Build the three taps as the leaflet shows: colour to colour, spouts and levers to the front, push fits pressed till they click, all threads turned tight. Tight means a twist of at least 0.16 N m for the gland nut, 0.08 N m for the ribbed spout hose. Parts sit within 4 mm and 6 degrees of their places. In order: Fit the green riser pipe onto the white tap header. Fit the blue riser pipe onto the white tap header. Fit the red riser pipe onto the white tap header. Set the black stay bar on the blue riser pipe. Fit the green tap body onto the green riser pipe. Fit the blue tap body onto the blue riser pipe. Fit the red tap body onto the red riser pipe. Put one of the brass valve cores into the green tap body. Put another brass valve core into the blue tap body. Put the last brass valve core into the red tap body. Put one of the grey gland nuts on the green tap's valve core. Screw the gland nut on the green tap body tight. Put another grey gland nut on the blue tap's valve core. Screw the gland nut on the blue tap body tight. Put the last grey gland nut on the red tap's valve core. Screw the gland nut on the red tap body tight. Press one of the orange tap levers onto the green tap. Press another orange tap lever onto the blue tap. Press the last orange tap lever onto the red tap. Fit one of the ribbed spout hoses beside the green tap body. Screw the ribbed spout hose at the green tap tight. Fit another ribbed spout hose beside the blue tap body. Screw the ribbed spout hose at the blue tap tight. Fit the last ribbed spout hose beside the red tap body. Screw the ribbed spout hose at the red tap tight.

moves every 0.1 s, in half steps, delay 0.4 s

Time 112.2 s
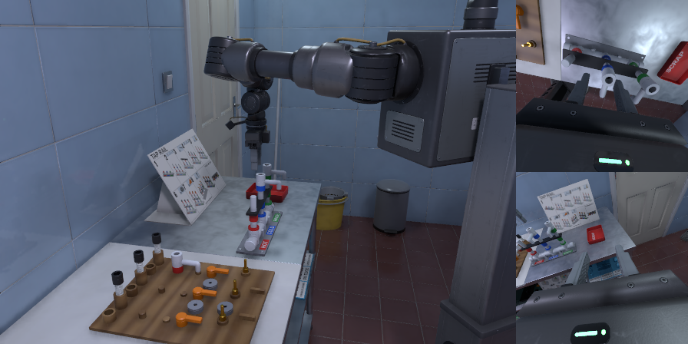C519 R614599634414535537539500592048e723537594 L495608571500600500522500598044e478519519

L417552410
L419560413
L422568418e482522431
L424572418500502502500e486524440
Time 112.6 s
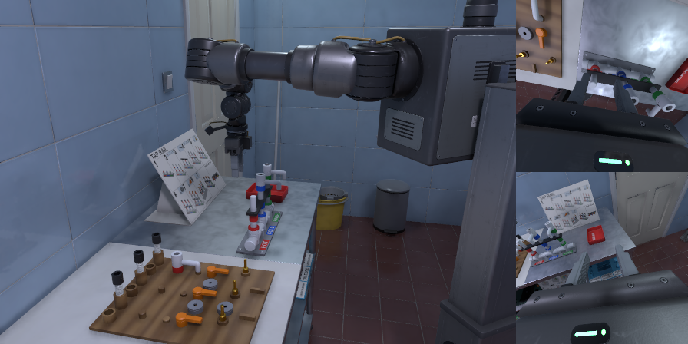C519 R614599633414535537539500592048e722537594 L480611555500600501522499597044e469519502

L425576420
L427580421
L429580423500500500500
L431580424
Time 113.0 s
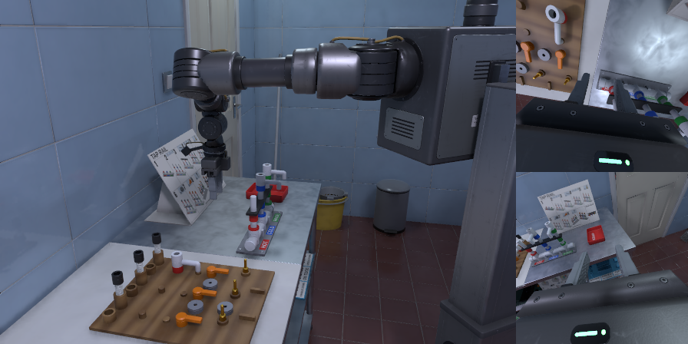C519 R614599634414534537539500592048e722536594 L464623538500600500523500597044e463525486

L437572433
L447560443
L458546458
L470534469
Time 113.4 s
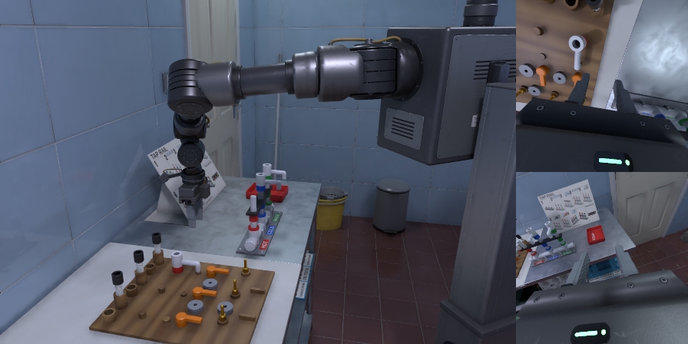C519 R614599633414535537539500592048e722536594 L450639523500600500524500597044e462531476

L485518484
hold
hold
hold
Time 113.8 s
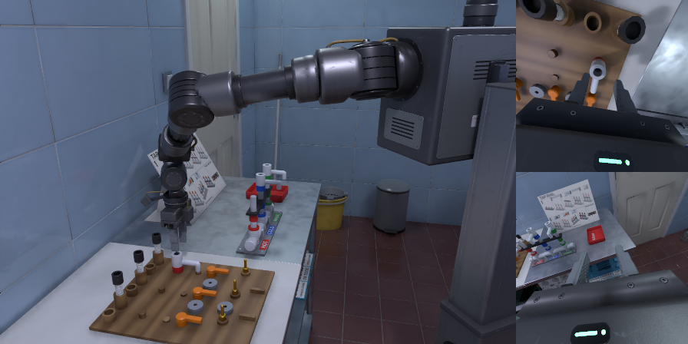C519 R614599633414535537539500592048e722536594 L440650512500600500524500597044e463537473

hold
L500508500
L500518500
L500530500
L500536500
L500540500
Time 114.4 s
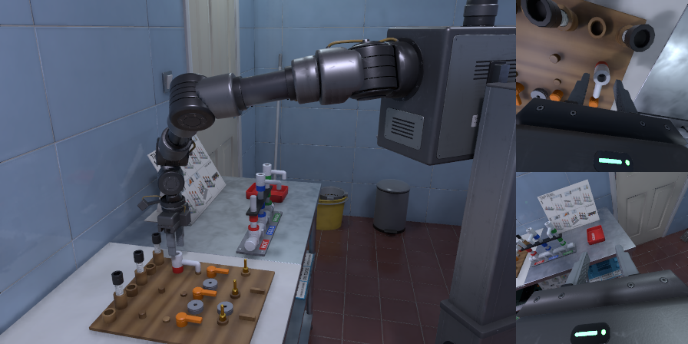C519 R614599634414535537539500592048e722536594 L439652511500600500524500597044e463538473

L500542500
L502536500
L500526500
L500512500
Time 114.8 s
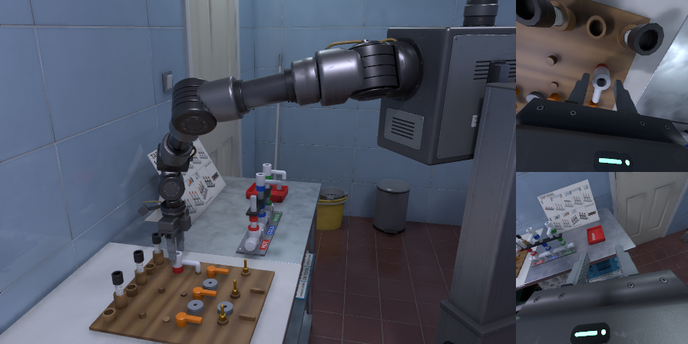C519 R614599633414535537539500592048e722536594 L439656511500600500523500597044e464542475

hold
hold
L500500500500500500460
L500500500500500500460
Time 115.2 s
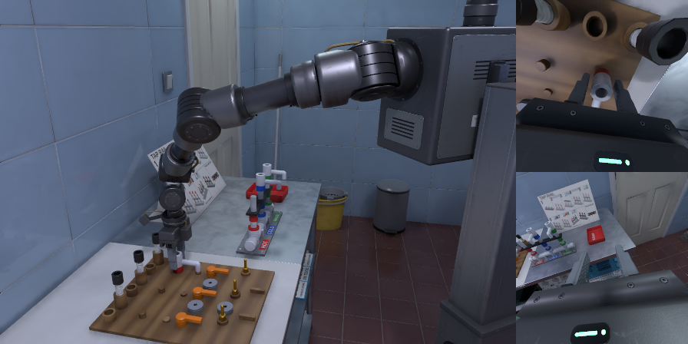C519 R614599634414535537539500592048e722536594 L439664511500600500523500597044e465547478

L500500500500500500460
hold
L500498500500500500468
hold
hold
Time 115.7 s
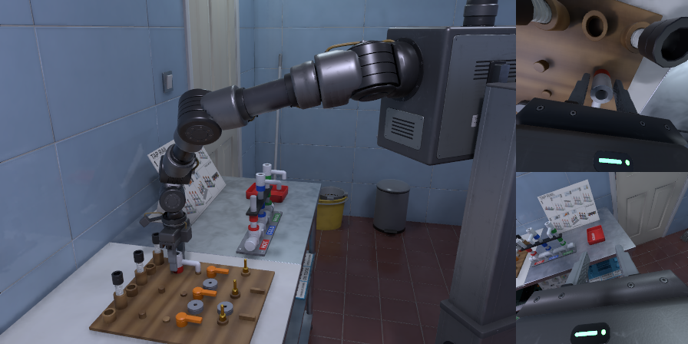C519 R614599634414534537539500592048e722536594 L439664511500600500523500597043e466548479

L500486500
L500472500
L505452503e487460483
L513438507e486450479
L525418516
L538408525
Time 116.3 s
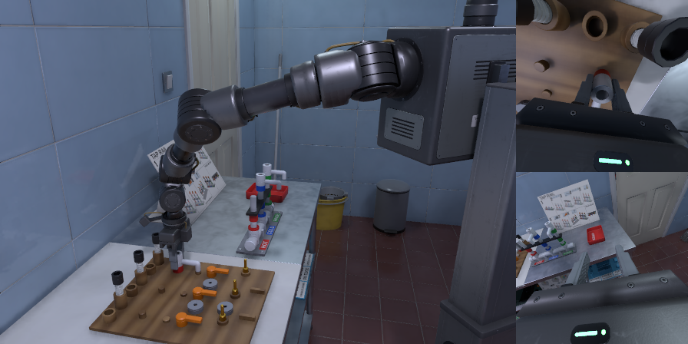C519 R614599634414535537539500592048e722536594 L439664511500600500524500597031e465547478

L551402538
L562406544
L572408553
L581412559
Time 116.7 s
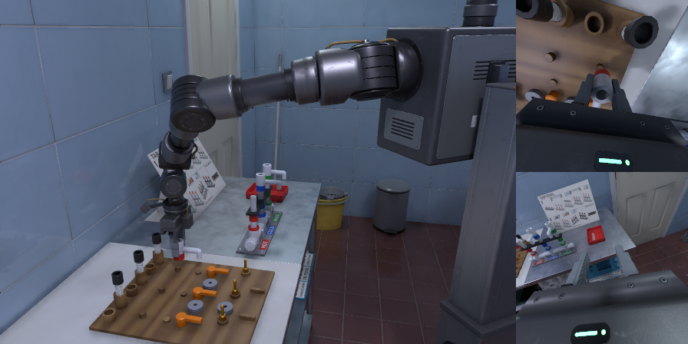C519 R614599634414535537539500592048e722537594 L441652512499600500523500597031e463538474

L586416564e501466535
L590424565e503464550
L594440567
L599454571
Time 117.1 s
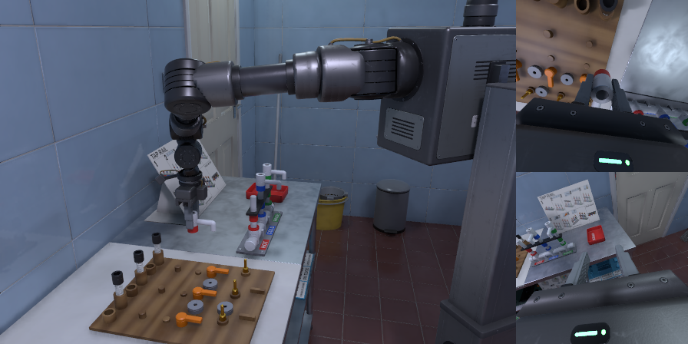C519 R614599633414534537539500592048e722537594 L452634520499600500523500597031e461529471

L598478568
L594494567
L581510559
L567518547500498498500
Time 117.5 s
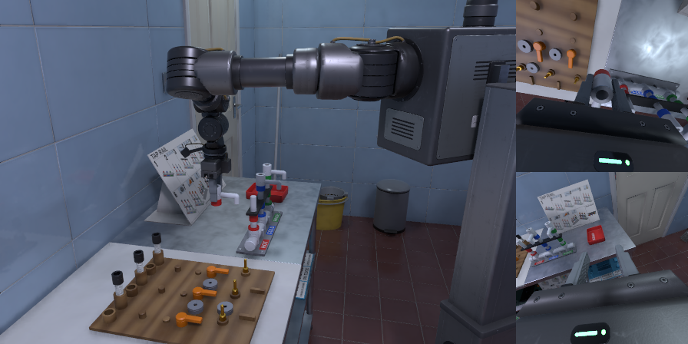C519 R614599634414534537539500592048e722536594 L469619533499600500523500597031e462523479

L548520533
L530518521
L514510509
hold
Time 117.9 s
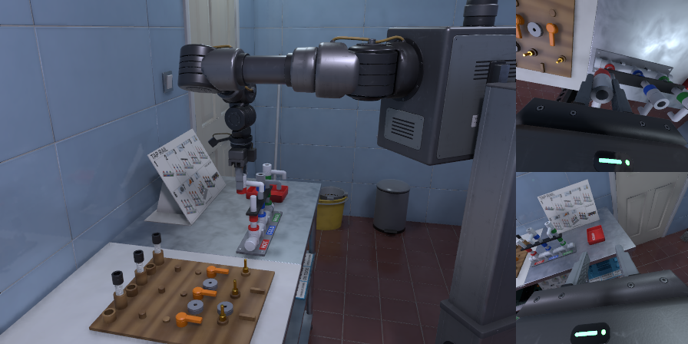C519 R614599634414535537539500592048e722537594 L485616544499600500523500597031e466523495

hold
hold
hold
L500502500
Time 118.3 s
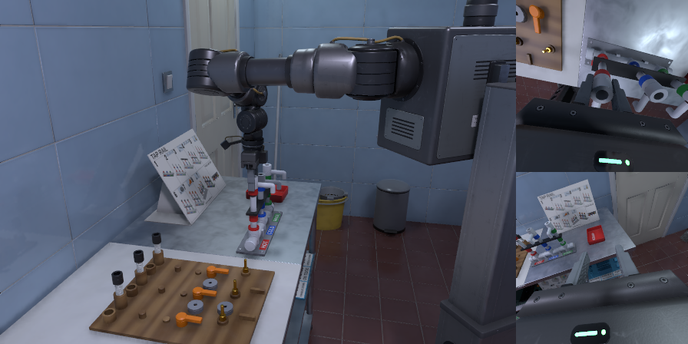C519 R614599634414535537539500592048e722537594 L494620551500600500523500597031e469526502

L500506500500500502500e503496507
L500510500
L500512502
L500512502
L500512500
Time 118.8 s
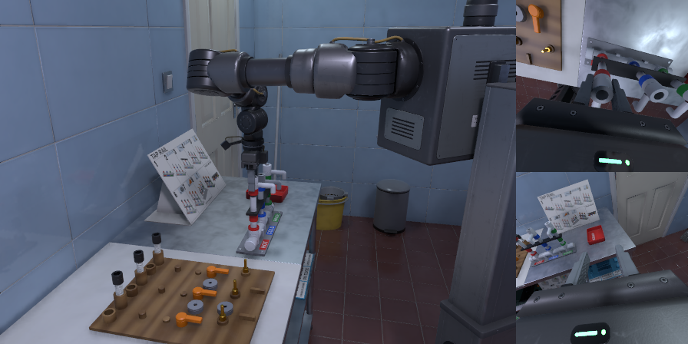C519 R614599634414535537539500592048e722537594 L494620551500600500523500597031e469526502

L500512498
L500512498
L500512500
L500512500
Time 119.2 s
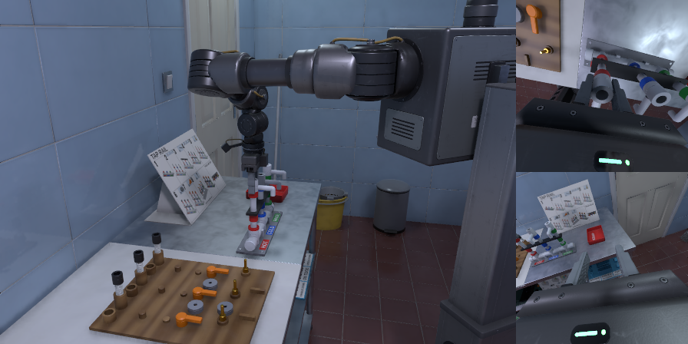C519 R614599634414535537539500592048e722537594 L494622551499600500523500597031e469526503

L500512500
L500512500
L500512500
L500512498
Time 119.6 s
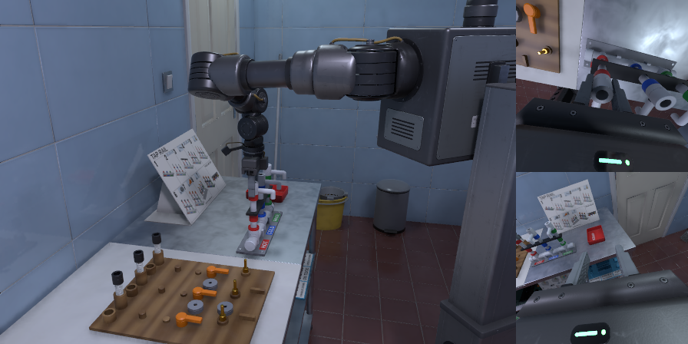C519 R614599634414535537539500592048e722537594 L494625551499600500523500597031e470528504

L500518498
L500522498
L498526500
L500530500
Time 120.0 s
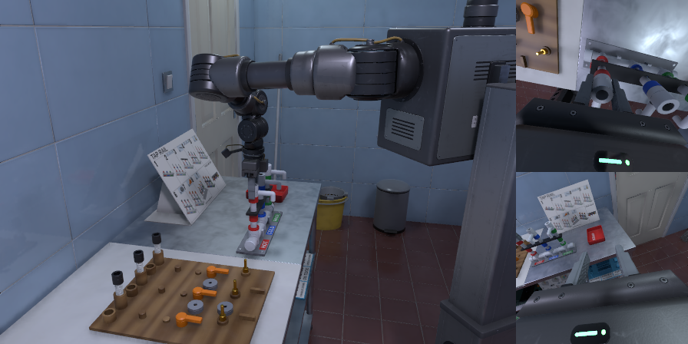C519 R614599633414534537539500592048e722537594 L494627551499600500523500597031e470529504

L500536500
L498502502
hold
hold
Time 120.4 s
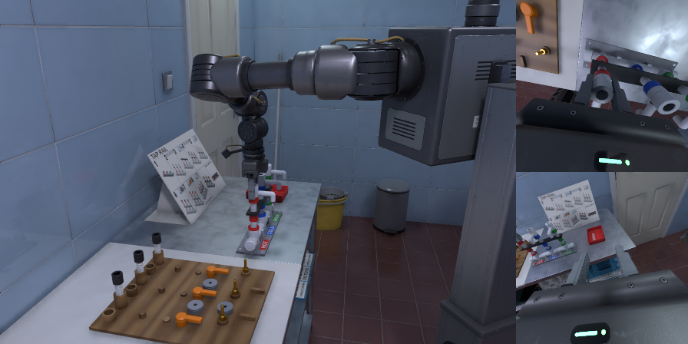C519 R615599633413534537539500592048e722537594 L494627551499600500523500597031e470529504

hold
hold
hold
L500502500
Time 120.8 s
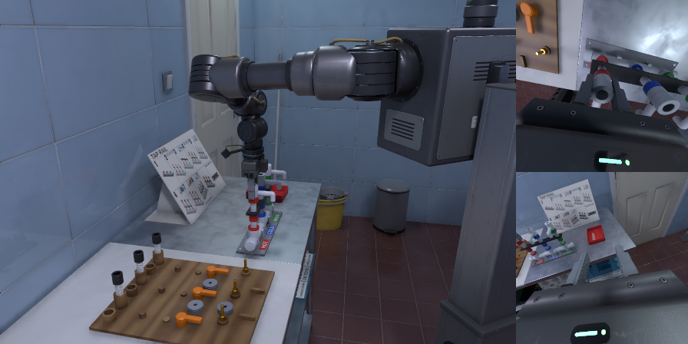C519 R614599634414535537539500592048e722537594 L494627551500600500523500597031e470529504

hold
L500500500
L500498500
L500496500
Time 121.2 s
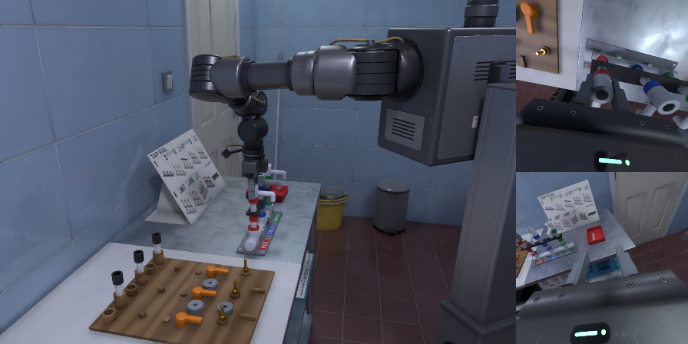C519 R614599633414534537539500592048e722537594 L494627551500600500523500597031e470529504

hold
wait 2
L500498498
hold
hold
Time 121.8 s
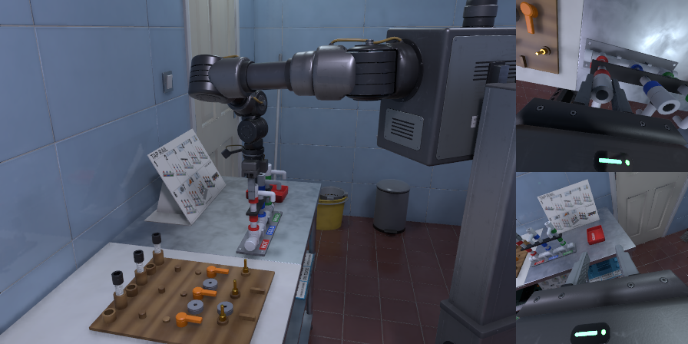C519 R614599634414535537539500592048e722537594 L494627551500600500523500597031e470529504

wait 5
L500500500500500500513
hold
hold
hold
hold
L500488500
L500470500
